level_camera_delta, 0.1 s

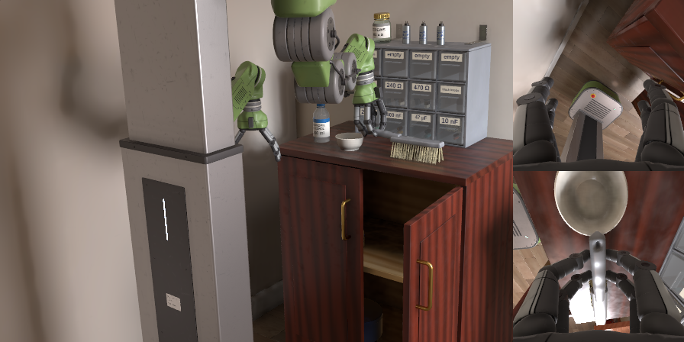R 329 481 1978, 16 99 -1, 67 -10 74, 16, tips 18 -16 146, 18 15 146, -18 16 145, -18 -16 146. L -36 552 2007, 0 100 0, 99 0 -10, 126, tips 18 74 147, 18 -74 147, -18 -74 147, -18 74 147. Camera 1349, -2 29 96, 100 5 0

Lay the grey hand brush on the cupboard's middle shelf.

R500498500500500500485t500529484i500459473m500461476r500541473
